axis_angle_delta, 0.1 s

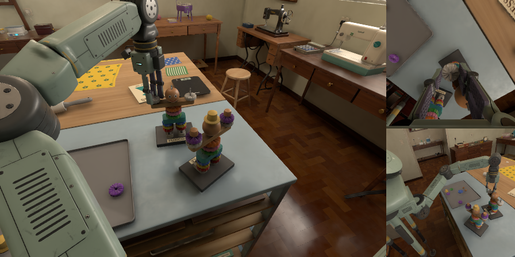R 761 -180 1033, 0 0 -100, 64 -77 0, 36. Base. Camera 231 -41 1338, 67 -37 -64, -48 -88 0

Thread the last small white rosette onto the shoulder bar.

position: 0.0 0.0 -0.3; gripper: 2.5
base: 0.0 0.0 0.0
